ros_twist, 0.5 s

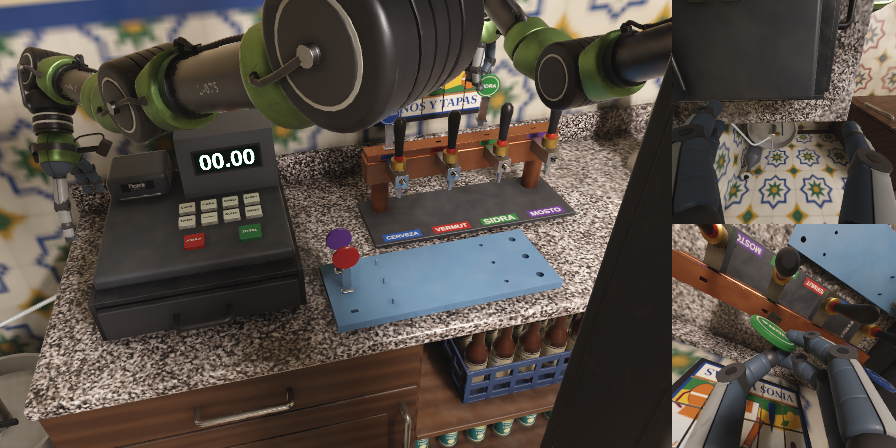R 760 -205 1211, -8 5 -100, -55 83 9, 0, tips 0 0 142, 12 10 146, -12 -5 141. L 581 628 1149, 0 0 -100, -99 12 0, 126, tips 0 75 145, 12 -74 147, -12 -74 147. Base. Camera -289 327 1687, 79 -15 -60, -21 -98 -4

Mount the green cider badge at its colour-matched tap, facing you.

right_twist: {linear: {x: 0.011, y: -0.011, z: -0.008}, angular: {x: -0.03, y: 0.04, z: 0.09}}
right_gripper: {position: 0.000}
right_thumb: {thumb_x: 0.000, thumb_y: 0.000, thumb_z: 0.000}
right_index: {index_x: 0.000, index_y: 0.000, index_z: 0.000}
right_middle: {middle_x: 0.000, middle_y: 0.000, middle_z: 0.000}
left_twist: {linear: {x: -0.001, y: 0.000, z: 0.000}, angular: {x: 0.00, y: 0.00, z: 0.00}}
left_gripper: {position: 0.126}
left_thumb: {thumb_x: 0.000, thumb_y: 0.000, thumb_z: 0.000}
left_index: {index_x: 0.000, index_y: 0.000, index_z: 0.000}
left_middle: {middle_x: 0.000, middle_y: 0.000, middle_z: 0.000}
cmd_vel: {linear: {x: 0.000, y: 0.000}, angular: {z: 0.000}}
